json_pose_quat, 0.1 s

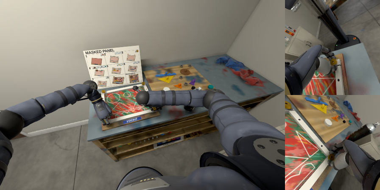R 473 -211 919, 0 0 -100, 32 -95 0, 19, tips 15 30 124, 24 63 125, 6 63 125, -10 43 56, -22 42 51. L 475 109 918, 0 0 -100, 95 32 0, 19, tips 16 -30 124, 23 -64 125, 6 -64 125, -10 -43 56, -22 -42 51. Base. Head -17 49. Camera 126 -23 1498, 63 -19 -76, -29 -96 0
{"right": {"position": [0.473, -0.211, 0.919], "rotation": [0.001, -0.987, -0.160, -0.001], "gripper": 0.019, "thumb": [0.015, 0.030, 0.124], "index": [0.024, 0.063, 0.125], "middle": [0.006, 0.063, 0.125], "ring": [-0.010, 0.043, 0.056], "little": [-0.022, 0.042, 0.051]}, "left": {"position": [0.475, 0.109, 0.918], "rotation": [0.002, 0.585, 0.811, 0.000], "gripper": 0.019, "thumb": [0.016, -0.030, 0.124], "index": [0.023, -0.064, 0.125], "middle": [0.006, -0.064, 0.125], "ring": [-0.010, -0.043, 0.056], "little": [-0.022, -0.042, 0.051]}, "base": [0.000, 0.000, 0.000], "head": [-0.296, 0.855]}

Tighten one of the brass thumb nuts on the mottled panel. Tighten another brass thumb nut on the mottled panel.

{"right": {"position": [0.472, -0.211, 0.920], "rotation": [0.003, -0.987, -0.161, 0.001], "gripper": 0.003, "thumb": [0.018, 0.045, 0.119], "index": [0.022, 0.058, 0.123], "middle": [0.006, 0.057, 0.122], "ring": [-0.011, 0.043, 0.056], "little": [-0.021, 0.041, 0.051]}, "left": {"position": [0.474, 0.109, 0.919], "rotation": [0.002, 0.583, 0.812, 0.001], "gripper": 0.004, "thumb": [0.015, -0.043, 0.120], "index": [0.023, -0.060, 0.124], "middle": [0.006, -0.057, 0.122], "ring": [-0.011, -0.043, 0.056], "little": [-0.021, -0.042, 0.051]}, "head": [-0.298, 0.855]}
